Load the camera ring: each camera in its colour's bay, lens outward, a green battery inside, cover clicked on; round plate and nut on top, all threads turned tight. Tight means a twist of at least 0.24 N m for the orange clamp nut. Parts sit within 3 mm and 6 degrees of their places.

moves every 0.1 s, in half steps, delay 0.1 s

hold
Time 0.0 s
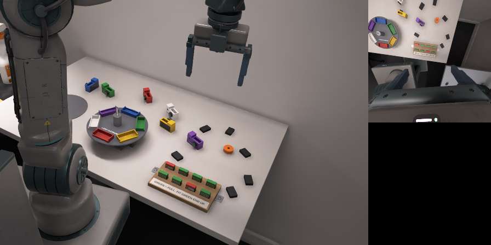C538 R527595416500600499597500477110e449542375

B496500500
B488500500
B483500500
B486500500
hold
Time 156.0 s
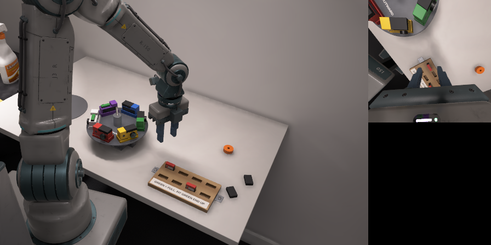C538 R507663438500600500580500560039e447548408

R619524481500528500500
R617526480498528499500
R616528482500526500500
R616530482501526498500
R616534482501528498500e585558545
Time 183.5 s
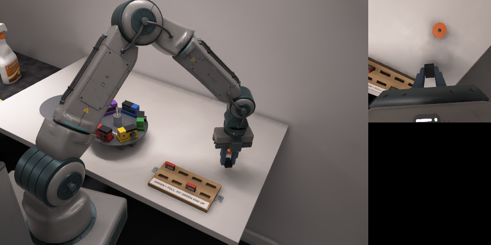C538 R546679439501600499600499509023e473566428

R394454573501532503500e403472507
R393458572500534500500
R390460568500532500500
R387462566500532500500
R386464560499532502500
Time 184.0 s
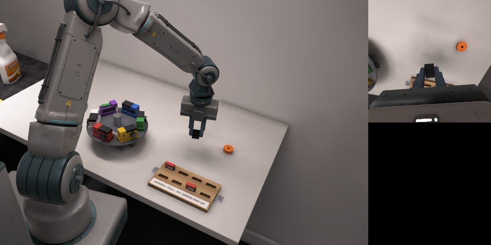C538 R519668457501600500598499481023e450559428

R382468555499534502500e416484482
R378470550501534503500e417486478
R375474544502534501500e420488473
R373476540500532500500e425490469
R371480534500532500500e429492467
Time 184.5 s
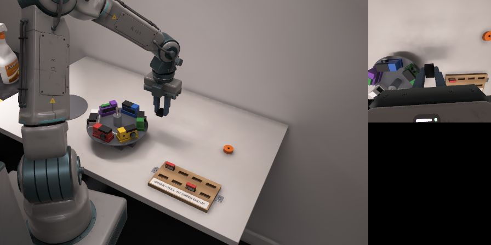C538 R489660471501600500588499453023e429555422

R371482532499532502500e431496468
R370490529499532502500e432502473
R373498528500532500500
R387512525500534500500
R410522518500534500500
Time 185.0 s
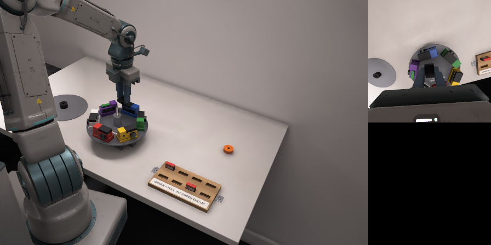C538 R455657480502600500570499428023e412556415

R445528512499532502500
R472526506499528502500
R491520504500518500500
R497512501
R500506500
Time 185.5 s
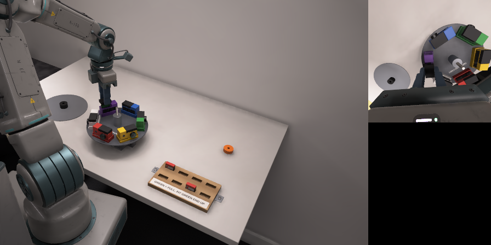C538 R447663482502600499554499416023e405560418

hold
hold
R500500500
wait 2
R501502498
R501504498502500501500
R501508498
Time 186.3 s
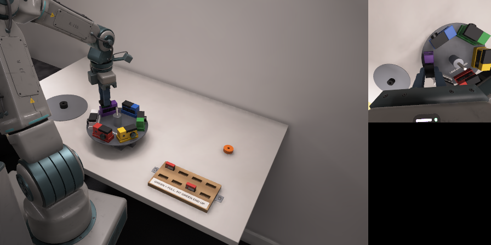C538 R447664482502600499555499416023e406560418

R500510500
R500512500
R500514500e491510511
R500518500e492510512
R500520500e494510513
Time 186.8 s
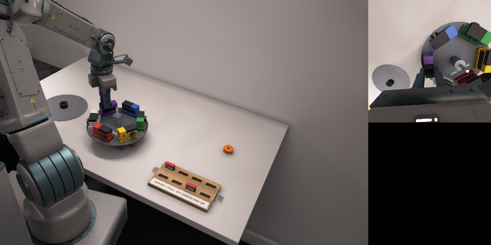C538 R447667481501600500555499416023e405561420

R500524500e499510513
R500530500
R500532500
R500530500
R500518500
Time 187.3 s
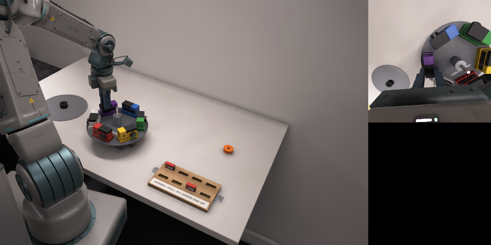C538 R447667481501600500555500416023e405561420

R500502500
R500494500
R500490500
R501490498
R500494500
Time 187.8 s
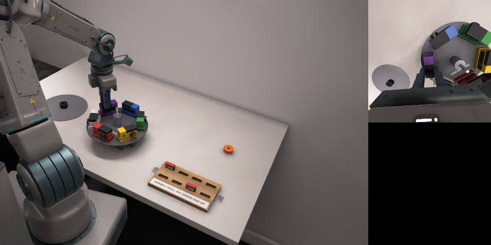C538 R447666482501600500555500416023e405561419

hold
hold
hold
R500504500
R500508500
R500508500
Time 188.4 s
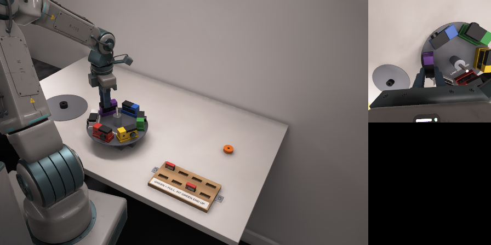C538 R447666482501600500555499416023e405561419

R500506500500500500512
hold
hold
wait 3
R500482500
R493466503
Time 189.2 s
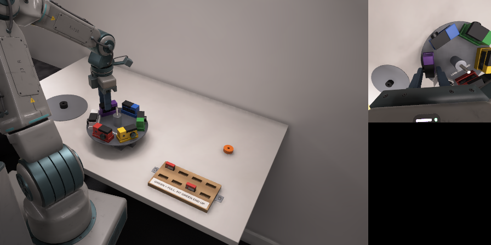C538 R447666482501600500555499416035e405561419

R469460516500496500500
R441470533500492500510
R412490548498488499500e461524506
R398508556500488500500e452538519
R390526561500488500500
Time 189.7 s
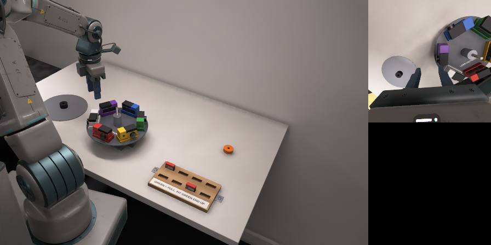C538 R428661492501600500561499421045e399563418

R393538560499490502500
R397552558499490502500
R403560555502488501500
R416566546502488501500e461560535
R431564537502488501500e468558532
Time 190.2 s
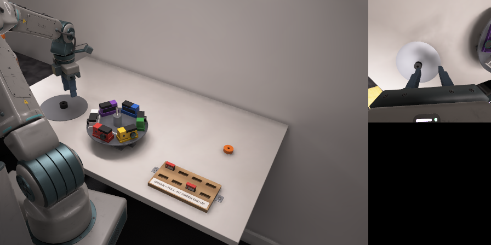C538 R406673505501600500568499427045e389577427

R456558524502490501500
R478544512502490501500
R494524506
R499508502
hold
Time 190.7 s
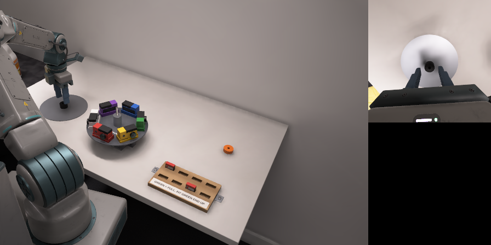C538 R400683509501600500572499431045e386584431

hold
hold
R502514501
R500526500
R500532500
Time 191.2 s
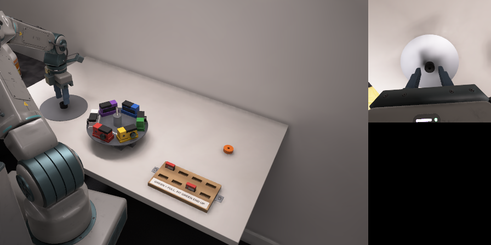C538 R400685509501600500572499431045e386585432

R500526500
R503518499
R500512500
R500506500
hold
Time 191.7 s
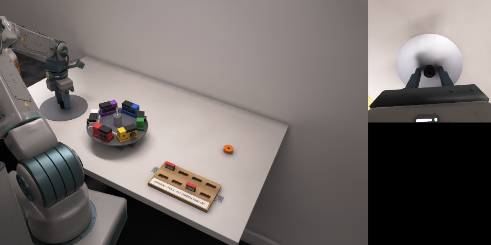C538 R400690509501600500572499431045e385587433

hold
R500500500500498500475
hold
hold
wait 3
R503482499
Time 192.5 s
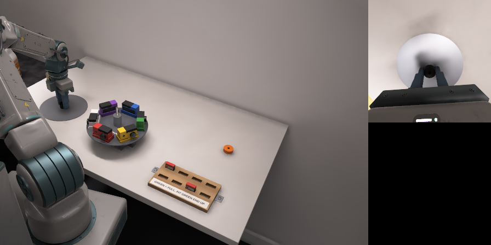C538 R400690509501600500573499432029e386587434

R503462499
R508434495e505470477
R514414490
R533398478
R553390465
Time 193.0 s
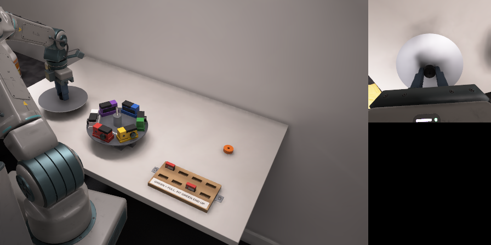C538 R403674507501600500573500432029e388578427

R576402449500498500500
R589420438e545430448
R602440432e547436449
R607450428e552442452
R609460425498498499500
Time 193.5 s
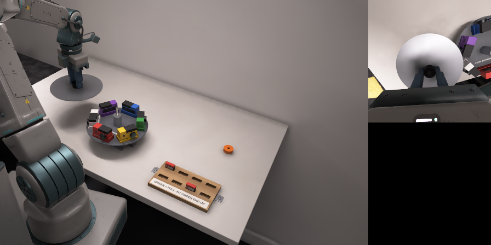C538 R428653489501600500574500432029e400560414

R612468424
R612476424
R611486426e561464463
R599498435500498500500e550474473
R578510448
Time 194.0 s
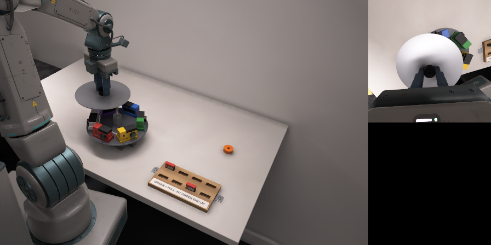C538 R452649472500600500575500434029e416549403

R552518467
R529520481
R512516493
R504510498
hold
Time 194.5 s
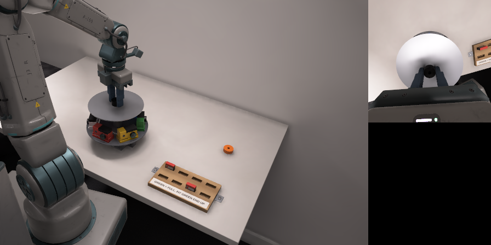C538 R459653467501600500575500434029e419549404

hold
hold
R500502500
R503506499
R503508499
R500508500
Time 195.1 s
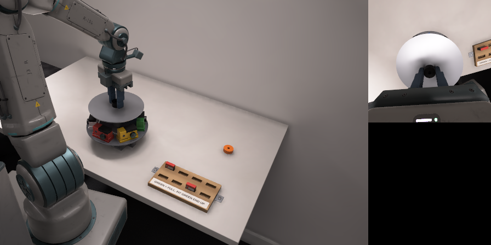C538 R460655467501600500575499434029e419549404

R500510500
R500512500
hold
hold
hold
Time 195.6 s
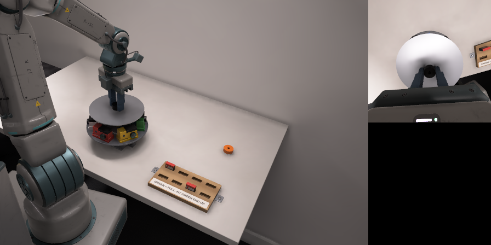C538 R459657467501600500575499434029e418550406

R500508500
R500520500
R500526500
R500524500
R501518498
R500512500500500500512
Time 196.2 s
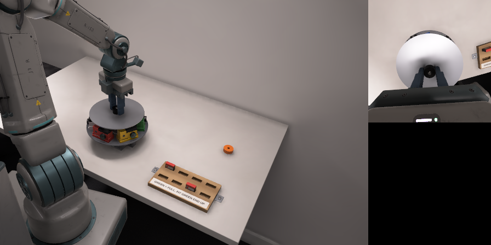C538 R460662467501600500575499434029e418551410

R500506500
hold
hold
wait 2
R501482498
R504464498500498500500
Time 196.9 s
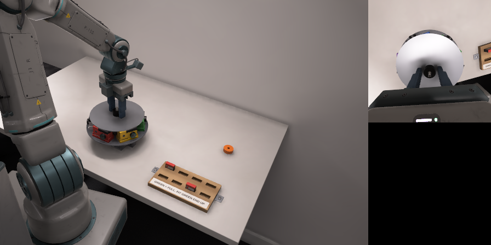C538 R460663467501600500575499434041e418551409

R525448497500486500500
R552446497500476500509e531486482
R585460497500470500500
R606480494500468500500
R619500495500468500500
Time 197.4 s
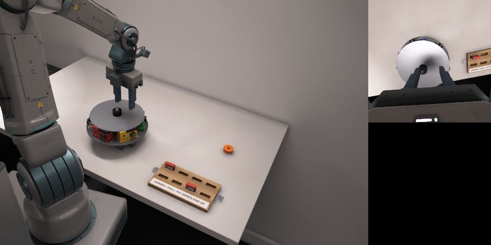C538 R471652466501600500585499447050e426549407

R624510496500468500500
R619518495500468500500
R618522494500468500500e556528562
R619526493501468498500e561532560
R619528495501468498500e568534557
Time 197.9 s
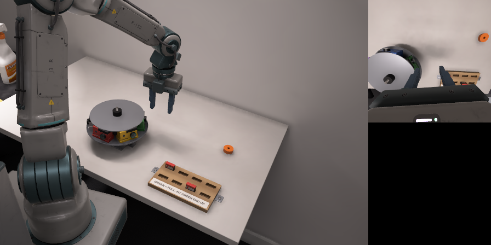C538 R502656464500600499596500473050e441555422

R618532494501468498500
R616536493500468500500
R615540495500468500500
R615542495501468498500
R610548494501468498500
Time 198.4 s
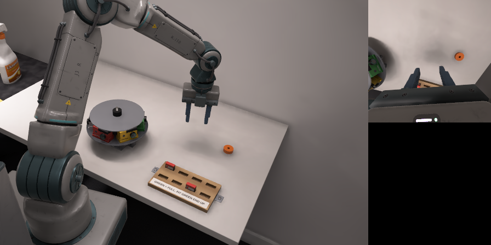C538 R531665462499600499600501501050e463565432

R605554496501468498500e584558528
R590562496501468498500
R573564497501470498500
R546556498501470498500
R524544499501470498500
